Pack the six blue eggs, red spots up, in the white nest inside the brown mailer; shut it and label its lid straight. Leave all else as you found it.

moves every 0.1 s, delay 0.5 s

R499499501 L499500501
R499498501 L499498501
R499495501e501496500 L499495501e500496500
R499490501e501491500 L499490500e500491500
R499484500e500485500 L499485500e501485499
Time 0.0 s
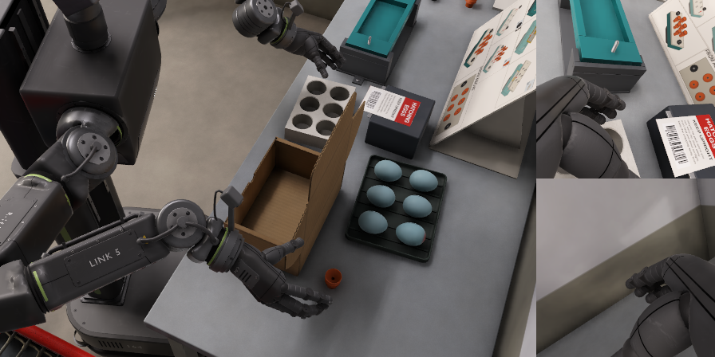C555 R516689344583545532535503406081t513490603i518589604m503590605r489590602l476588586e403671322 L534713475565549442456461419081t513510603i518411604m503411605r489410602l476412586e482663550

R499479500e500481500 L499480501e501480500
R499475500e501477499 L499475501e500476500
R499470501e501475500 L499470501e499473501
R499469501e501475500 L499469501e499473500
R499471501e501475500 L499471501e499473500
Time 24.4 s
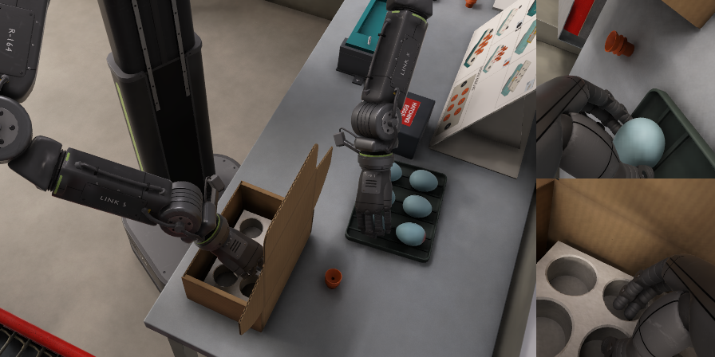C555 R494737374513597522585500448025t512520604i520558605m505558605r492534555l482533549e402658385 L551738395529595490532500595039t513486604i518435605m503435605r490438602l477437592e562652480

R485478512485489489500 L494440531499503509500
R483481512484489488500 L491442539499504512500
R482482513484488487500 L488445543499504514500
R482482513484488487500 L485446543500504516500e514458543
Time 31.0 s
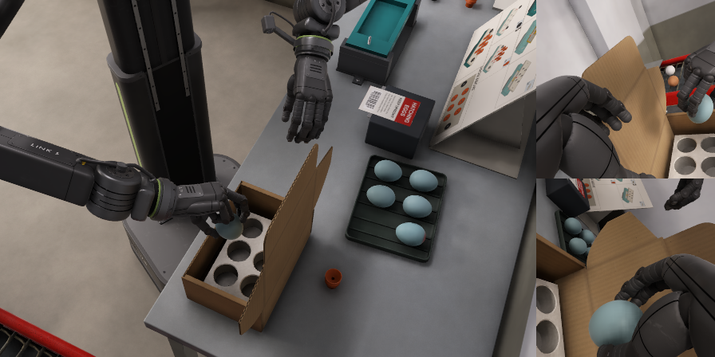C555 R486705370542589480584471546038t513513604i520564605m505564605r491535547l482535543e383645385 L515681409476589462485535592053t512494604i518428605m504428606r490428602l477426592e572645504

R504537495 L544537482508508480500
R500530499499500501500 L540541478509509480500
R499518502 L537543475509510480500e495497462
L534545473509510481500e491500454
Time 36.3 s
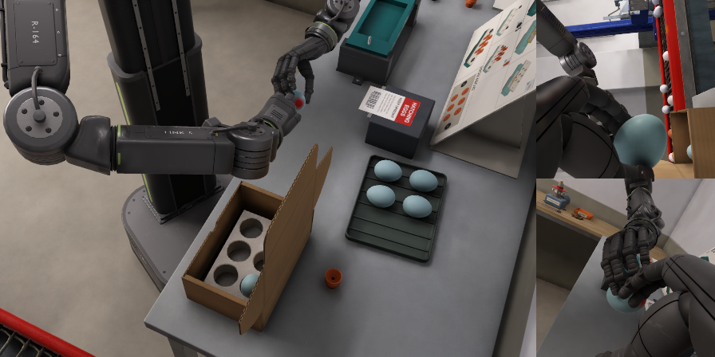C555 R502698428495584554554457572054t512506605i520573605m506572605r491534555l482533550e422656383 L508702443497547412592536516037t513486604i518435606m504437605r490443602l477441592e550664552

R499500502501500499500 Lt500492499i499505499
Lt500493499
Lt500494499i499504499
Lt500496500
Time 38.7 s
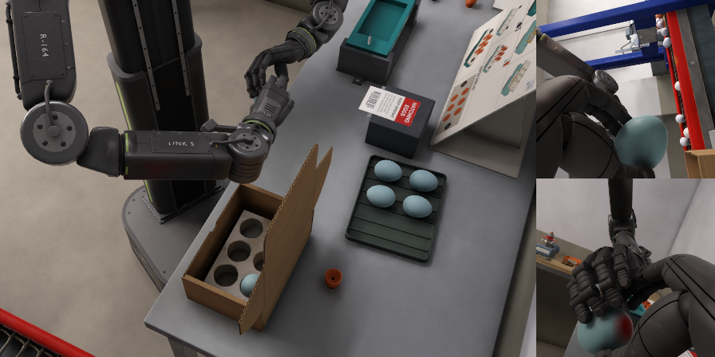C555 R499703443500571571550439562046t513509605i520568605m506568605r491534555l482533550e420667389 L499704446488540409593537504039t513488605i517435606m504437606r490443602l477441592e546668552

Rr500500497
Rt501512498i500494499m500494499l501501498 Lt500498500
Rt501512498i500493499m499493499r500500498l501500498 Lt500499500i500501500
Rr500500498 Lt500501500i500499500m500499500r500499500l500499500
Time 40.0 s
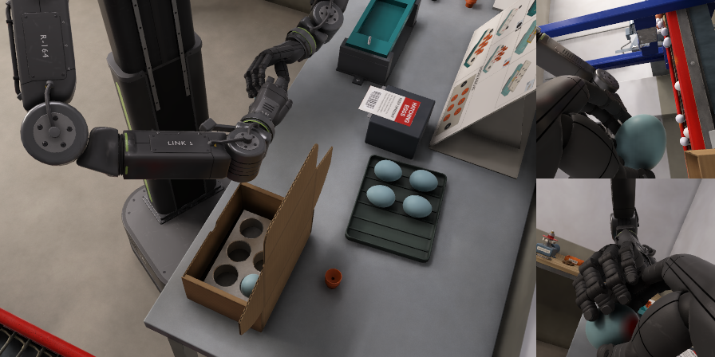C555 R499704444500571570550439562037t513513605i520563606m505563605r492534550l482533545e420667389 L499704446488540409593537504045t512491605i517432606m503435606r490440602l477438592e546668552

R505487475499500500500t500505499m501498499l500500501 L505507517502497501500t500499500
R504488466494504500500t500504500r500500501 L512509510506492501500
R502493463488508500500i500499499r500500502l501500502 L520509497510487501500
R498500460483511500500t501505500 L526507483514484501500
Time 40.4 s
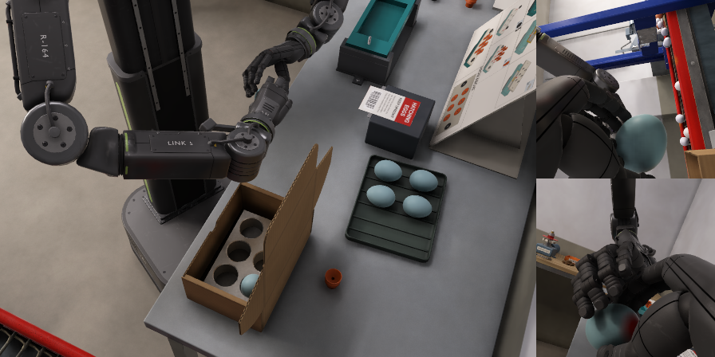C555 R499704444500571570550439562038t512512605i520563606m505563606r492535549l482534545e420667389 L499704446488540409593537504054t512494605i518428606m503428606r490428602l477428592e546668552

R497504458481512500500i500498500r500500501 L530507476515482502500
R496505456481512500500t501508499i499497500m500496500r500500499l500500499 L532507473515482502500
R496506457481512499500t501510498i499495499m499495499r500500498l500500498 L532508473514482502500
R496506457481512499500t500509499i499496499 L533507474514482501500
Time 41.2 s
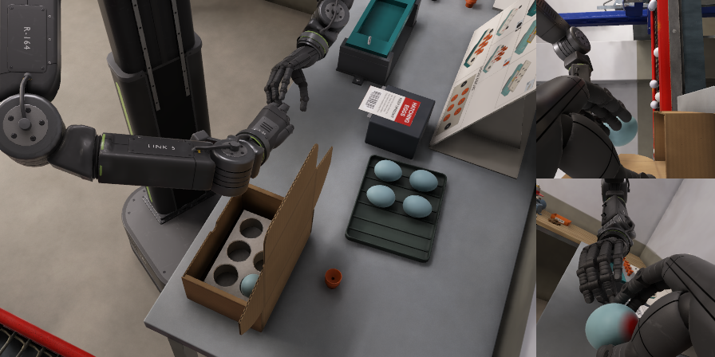C555 R500703420510586549560456566037t513513605i520563606m506563605r492535551l482534546e413655382 L513710442509559420586536536053t512493604i518428606m503428606r490428602l477426592e554663547

R497506458481512500500r500500501 L533508473515483502500
R497506458481512500500t500505499m500498499l500500501 L533507473515482502500
R497507458481512499500t500504499r500499502 L533507473514482502500
R497508460481512499500t500503500i500499500m500498500l500500502 L533507472514482501500e508491458
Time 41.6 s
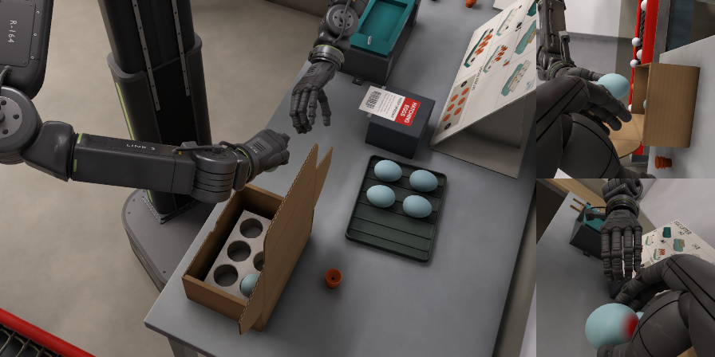C555 R500706404516595527570470565037t512513605i520563605m506563605r492535549l482534545e408649380 L526714433524572435575529560053t512493604i518428606m503428606r490428602l477426592e564657534

R498511462482512500500t500504500i500498500r500499502e501488496 L533508473514483501500e505491457
R499519470486509500500t501508499i500497499m500496499r499500500 L531510474514484501500
R499527478490506500500r500501499l500500499 L528513478512485501500
R499534489t501507499 L522520483508490501500
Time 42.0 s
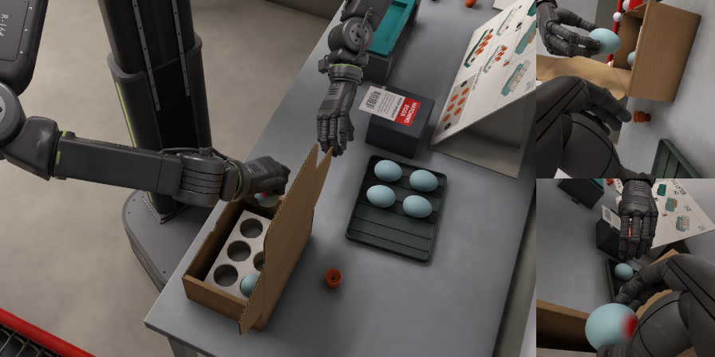C555 R499708388518598503579484559038t512513605i520563605m506563605r492535550l482534545e405645378 L538717424533583455560518578053t512493604i518428606m503428606r490428602l477426592e569654521

R498534496t500506500i499497500r500500499 L517525490
R499524500t500507499i499496500 L509520495
Rt500508499
Rt500507499r500500499 L500502501
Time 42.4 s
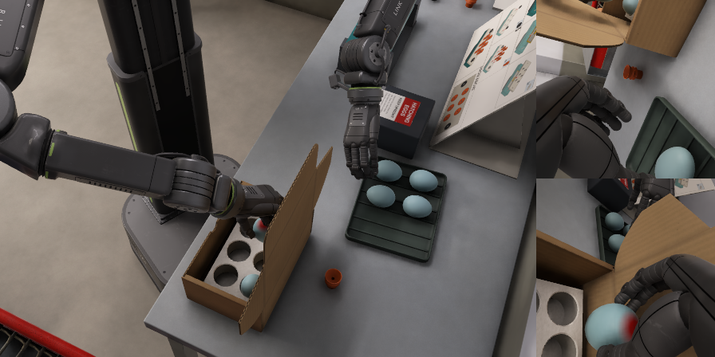C555 R499713374518597481586494551037t513513605i520563605m506563605r492534552l482534547e405643378 L550721415539589477542505591053t512493604i518428606m503428606r490428602l477426592e570652507

R499499502t500506499i500497499
Rt500505500m500497500r500500501
R499500502t500504500i500498500m500498500 L500501501
R500505502t500506500m500497500l501500501 L502509500500499500500
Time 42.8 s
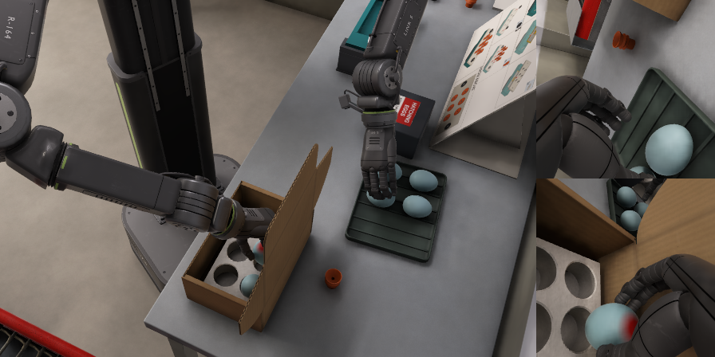C555 R499724372517596478587496550037t513513605i520563605m506563605r492535550l482534546e408648379 L556729411539591485536500593053t512493604i518428606m503428606r490428602l477426592e568654503

R500511504t500507499i499497500m500497499 L503517500500498500500t500497500i500501500m500503500r500503500l500502500
R500515504t500506499 L504523499500497500500t500495500i500507500m500505500r500505500l500504500
R499515503t500504499i500498499m500498499 L504523500500497500500i500509500m500505500l500504500
R499514502t500501500i500499500m500499500 L503515500t500495500i500503500m500505500r500505500l500504500
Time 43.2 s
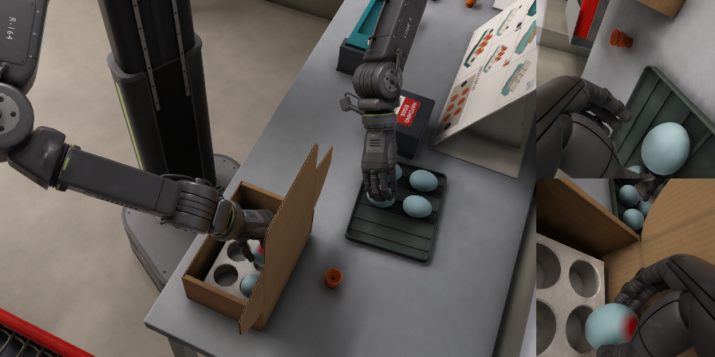C555 R499724372517596478587496550037t513513605i520562605m506563605r492535550l482534546e408648379 L556729411539591484536500593053t512493604i518428606m503428606r490428602l477426592e568654503

R499512502t500499500i500501500m500501500 L500507501t500496500i500504500m500505500r500504500l500504500
R499508502t500499500i500502500m500502500 Lt501500500i500502500m500501500r500504500l500504500
Rt500498500i500502500m500502500 Lt501497499i500504499m500500499r500506500l500506500
Rt500496500i500506500m500506500r500500501l500500501 Lt501492499i500506499m500501499
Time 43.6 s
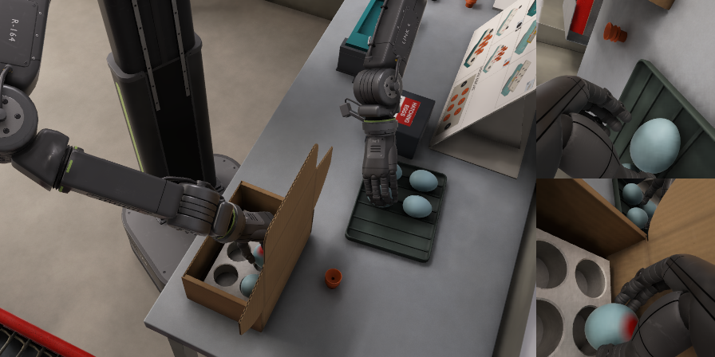C555 R499728373517596478587496550037t513513605i520563605m506563605r492535551l482534546e409651380 L557735411539591486534500594047t512490605i517431606m503431606r490431602l477429592e566658501

Ri500506500m500506500r500500502 Lt501489498i500508498
Rt500498500r500499503l500500501 Lt500490499i500508499
R499497501l500500501 L500497501t501489499i500509499m500503500r500502500l500502500
R499483501t500498500i500503500m499503500r500500502l500500501 L500483501i500510499
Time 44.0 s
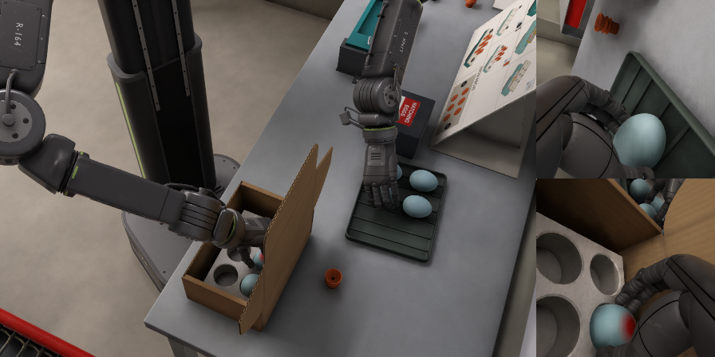C555 R499732373517596478587496550040t513512605i520564605m506564605r492535551l482534546e410653381 L558738411540591486533500594041t512488605i517434606m503435606r490436602l477434592e565660501

R499467502r500500501l500500501 L499468501m500503500r500502500l500503500
R500453506501499500500t500498500r500500501l500500501 L494458505498502499500
R499450511503498500500m500501500l500500501 L487458511496505499500t501491499i499508499m500501500
R498459520508494500500 L480467517492510498500t501493499i499507499
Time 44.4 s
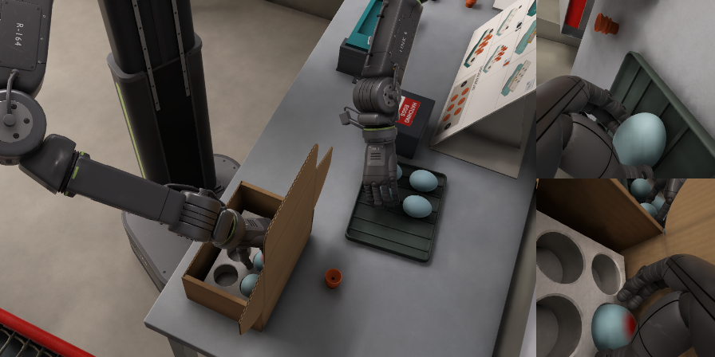C555 R499732373517596478587496550049t513508605i520570605m506570605r492534554l482533548e410653381 L558738411540591486533500594038t512485604i518435605m504436605r490440602l477438592e565660501

R497471527513490500500 L474477522489514498500t501495499i499506499
R497481533517486500500 L471486526487517498500t501496500m500500499
R498485537519485500500 L469489528486518498500i500505500e498502536
R498486539519485500500 L468490528486518498500t501494499i500506499e496503536
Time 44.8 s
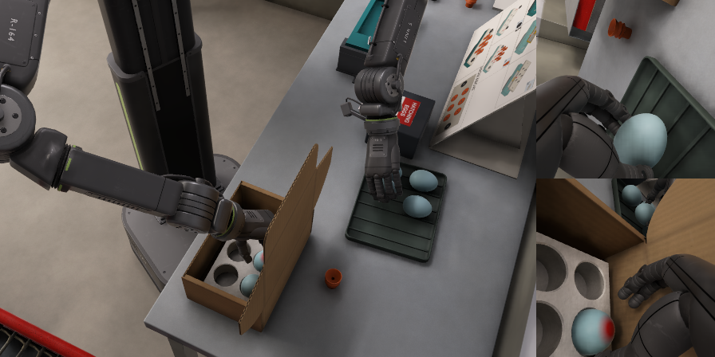C555 R499721374517596479586496550053t513507605i520572605m505572605r492534555l482533549e406645379 L557728411540590485534501594037t512486604i518435605m504437605r490442602l477441592e569654505

R499486540519486500500 L467491528486518497500t501491499m500501501e493505536
R499487541520487500500 L467490528486517497500i500507499e490507536
R500487541520487500500 L468490528486517497500t501490499m500502500
R500488542520488501500 L468490528485518498500t501491499
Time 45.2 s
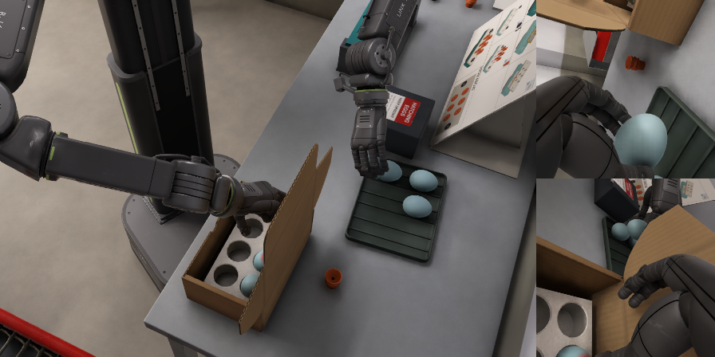C555 R498711383519598495580488559054t513506605i520572605m505573605r492534555l482533549e404645379 L548719418538586467549512586038t513487605i517435605m503437605r490442602l477441592e569653517

R502488542520488501500 L468491527485518498500t500493499m500501499
R503489544520488501500 L468491528486518498500t500495499i499506499m500499500
R505489544521489501500 L468491528486518497500t500496499i499505499
R506489545521490501500 L469491528486518497500
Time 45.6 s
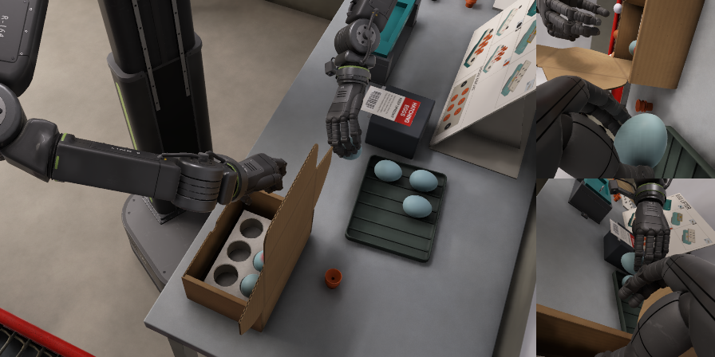C555 R498707398517596521569473567054t513506605i520572605m505573605r492534555l482533549e406649380 L537716427532577445566523571038t513486605i518435605m503438605r490442602l477441592e566655530

R508489546522491501500 L469491527486517497500t501492499i500506499m500501500
R510490547522493501500 L470491527486517497500t501488499i500508500m500502500
R512492546522494501500 L469491526486517497500t501486498i500508499
R513493542519496500500 L470491525486517498500i500509499m500502500
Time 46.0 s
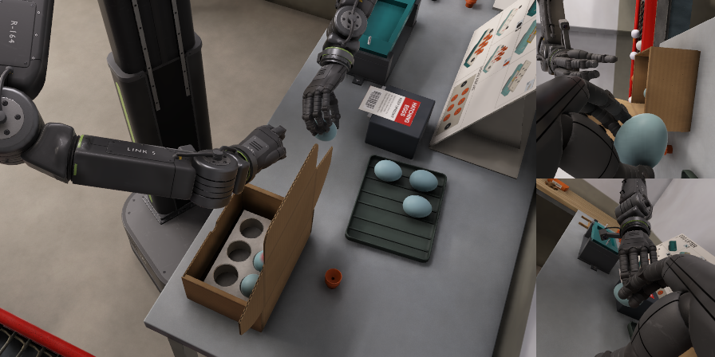C555 R498702413511589545560458568054t513506605i520572605m505573605r492534555l482533549e412654382 L525712436520566427580532550038t513487604i518435605m503437605r490442602l477441592e558660544

R512495535516497500500 L471491524487516498500t501491499i500508499
R507497522510499500500 L476492520489513498500t500494499i499507499m500501499
R502498511 L481494515492510499500t500496500i499506499
R499499503 L488497508t500496500i499505499
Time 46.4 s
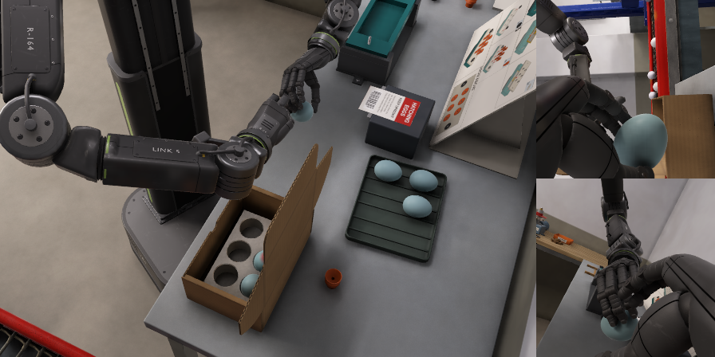C555 R501698430504574567554442561054t513506605i520572605m505573605r492534555l482533549e419661386 L514708445505552415590535526037t513486604i518435606m503438605r490442602l477441592e547664555

L494498503498503500500t500497500m500500501
Lt501493499
Lt501491499i500505499
Lt501492499m500501499
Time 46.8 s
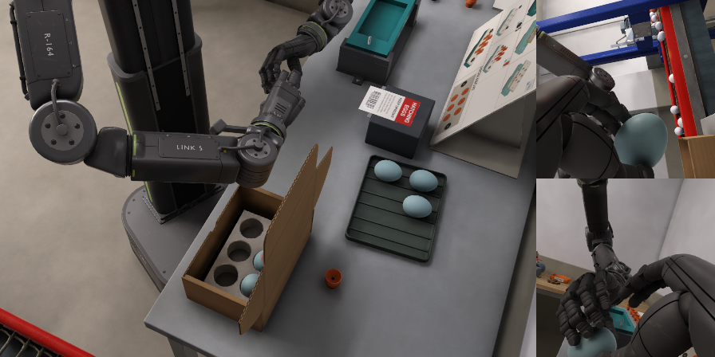C555 R505696442501561579552432552054t513506605i520572605m505573605r492534555l482533549e424667390 L504705452490538408594534504037t513486604i518435606m503438605r490442602l477441592e542664559

R499500502 L499500501t500494499m500500499
R496506508499500499500 Lt500495500i500505500
R494512516498500499500
R493515520498500499500 Lt501491499i500507499m500501500
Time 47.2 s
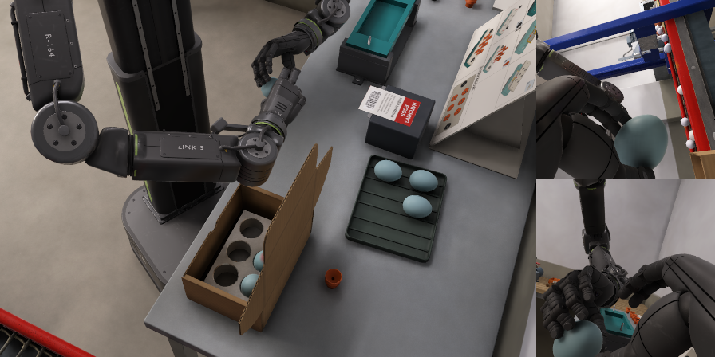C555 R505696442501560580552432551054t513506605i520572605m505573605r492534555l482533549e424667390 L502704453487536408594534500038t513487605i517436605m503438605r490442602l477441592e542665559

R493515519498500499500t500502500i500497500m500497500l500499501
R494513517t500504500i500495500m500495500 Lt500493499i500506499
R495512514t500504500i500495500m500495500 Lt500495499
R496508509t500504500i500495500m500495500 Lt500496499i499505499
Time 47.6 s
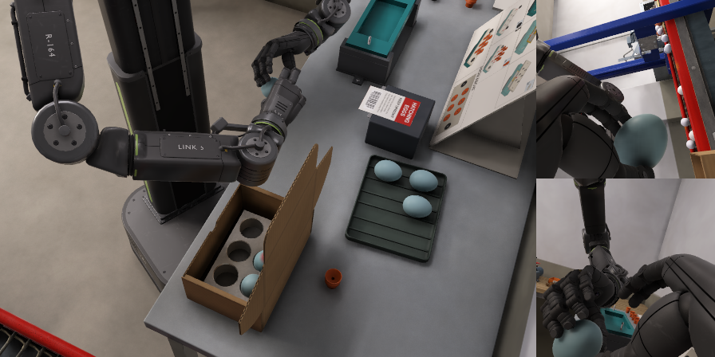C555 R505697443501561579552432552054t513506605i520572605m505573605r492534555l482533549e424668391 L503704454487536408594534500038t513487605i518435605m503437605r490442602l477441592e542665559

Rt500504500i500495500m500495500 Li499504500m500500501
Rt500504500 Lt501494499i499505499
Rt500504500 Lt501490499i500506500m500501500
Lt501491499
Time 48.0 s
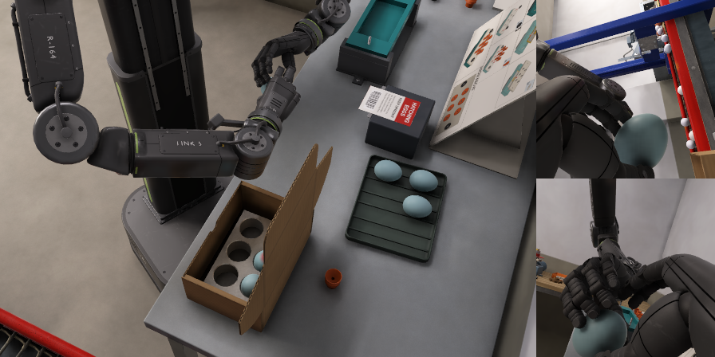C555 R503703450502562578551432553048t513508605i520569605m505569605r492534555l482533550e423670393 L503704454487536408594534500038t513487605i518435605m503438605r490442602l477441592e542665559

Rt500507499i500497500m500497499r500500498l501501498 Lt501492499m500501499
R499499501t501512498i499495499m500495498 Lt500494500i500506499
Rr500500497 Lt500496500i500504499m500499500
Rt501513498i499493499m500493499l501500498 Lt500498500i500501500m500500501
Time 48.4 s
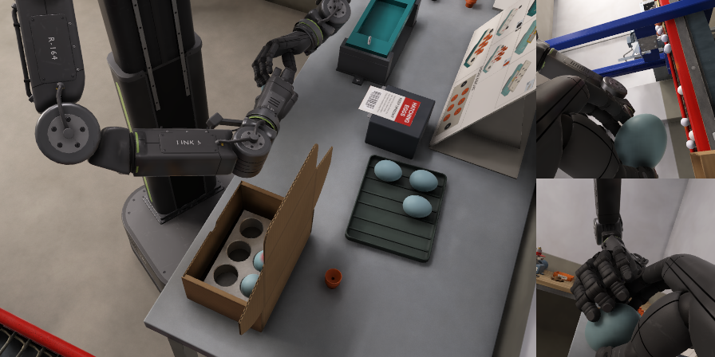C555 R502704451502563578551432553040t513512605i520564605m505564605r492534555l482532550e423671393 L503704454487536408594534500038t513487604i517436605m503438606r490442602l477441592e542665559

Ri500494499r500500498 Lt501500499i500499500m500499500r500499500l500499500
Rm500494499r500500498l500500498 Lt501501500i500498500m500499500r500498500l500498500
Rt500511499m500495499r500500498l500500498 Lt500502500i500498500m500498500r500497500l500497500
Rt500509499i500496500m500496499r500500498 Lt500502500i500497500m500497500r500497500l500497500
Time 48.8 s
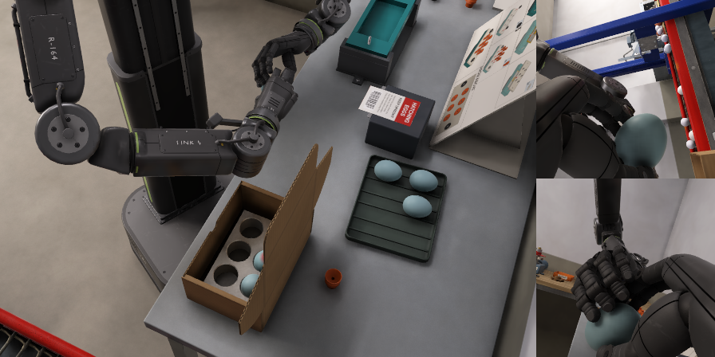C555 R502704451502563578551432553037t513513604i520563605m505563605r492534554l482533548e423671393 L503704454487536408594534500038t512487604i518436606m503438605r490442602l477441592e542665559

Rt500507499i500497500m500497499r500500498l500500498 Lt500505500i500494500m500493500r500493500l500493500
Rt500505500i500498500m500498500r500501499l500501499 Li500494500m500492500r500488500l500488500
Rt500504500i499499500l500501500
Rm500498500r500501501l500500501 Li500499500
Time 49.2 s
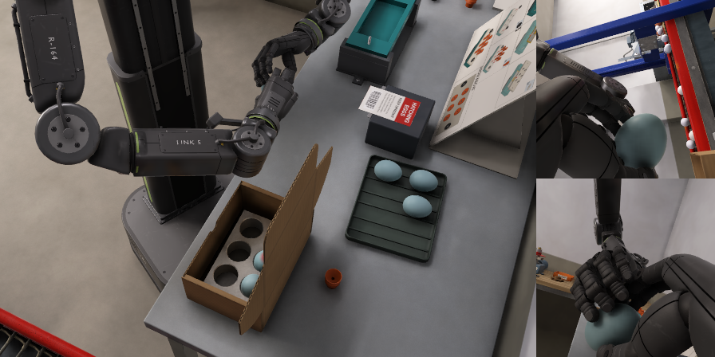C555 R502704451502563578551432553037t513513605i520562605m505563605r492534551l482533546e423671393 L503704454487536408594534500041t513489604i518434606m503437605r490441602l477439592e542665559

R499498498t501503500m500499500r500500502l500499502 L499500502
R502492487r500500503l500499502 L502504509501499500500l500499500
R504485474498502500500i500499499l500500502 L506508515503497500500
R504487464492505500500t500503499r500500502l500500502 L515509508507492501500
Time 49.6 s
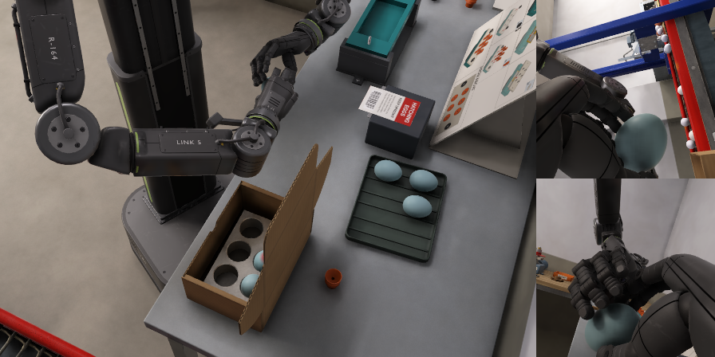C555 R502704451502563578551432553038t512512605i520562606m505563606r492534549l482534545e423671393 L503704454487536408594534500052t513493604i518428606m503429605r490430602l477427592e542665559

R501493461487509500500 L523508493511488503500
R499500458483512500500t500506499i500498500m500498499 L530507478514485504500
R498504456481514501500t501511499i500496500m500496499r500500499l500500499 L534506471515484504500
R498506455481514501500t501514498i500494499m500494498r500500498l501500498 L536506469515483503500
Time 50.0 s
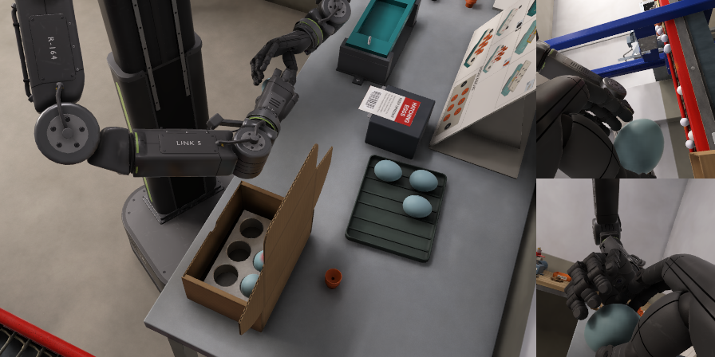C555 R503702447502563578552433553039t513512605i520562606m505563606r492534552l482533547e423669392 L504706456488537408594535501054t513494604i518428606m503428605r490428602l477425592e542663561

R498506456481514501500 L537506468515483503500
R498506456481514500500t501511498r499500498l501501498 L537506468515483503500
R498506456480514500500t500509499i499496500m500495499r499500498l500500498 L536506468515483504500
R498507456480514501500t500507499i499497500m500496499r500500498 L536506468515484504500
